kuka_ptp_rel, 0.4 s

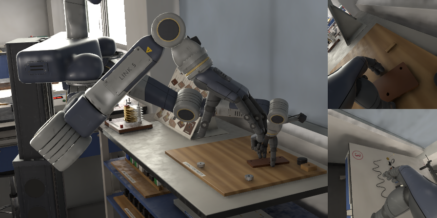R joints 90 91 -48 93 82 -96 14, 400 -492 359, 0 0 -100, 97 -26 0, 96, tips 15 -12 123, 21 106 124, 4 106 125, -13 107 122, -28 104 102. L joints -1 68 -37 19 0 -100 113, 635 252 26, -1 1 -100, 20 -98 -1, 74, tips 15 -2 124, 23 -92 126, 6 -91 125, -10 -40 66, -22 -39 59. Torso joints 617. Base. Camera 267 -1449 651, 0 97 -24, 100 -1 -5

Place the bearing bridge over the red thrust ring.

L: PTP_REL {A1 -0.20, A2 0.21, A3 0.04, A4 -0.53, A5 0.03, A6 0.25, A7 0.03}
L: GRIP(64.6)
L: SET_thumb({thumb_x -0.1, thumb_y -5.8, thumb_z -0.1})
L: SET_index({index_x 0.1, index_y 3.2, index_z 0.0})
L: SET_middle({middle_x 0.0, middle_y 5.0, middle_z -0.1})
